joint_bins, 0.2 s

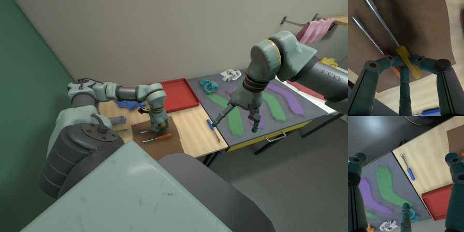R joints 95 5 -81 92 -128 124 135, 449 55 231, 0 0 -100, 0 100 0, 142, tips 0 -82 147, 71 41 147, -71 41 147. L joints 38 72 -51 135 -145 111 78, 316 343 47, 0 0 -100, 55 84 1, 15, tips 0 18 147, 11 -9 145, -10 -9 145. Torso joints 359. Base. Camera 85 52 589, 49 41 -77, 64 -77 0

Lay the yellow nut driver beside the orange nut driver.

128 128 128 128 128 128 128 255 128 128 128 128 128 128 128 128 128 125 125 126 127 123 127 130 1 128 128 128 128 128 128 128 128 129 128 128 128 128
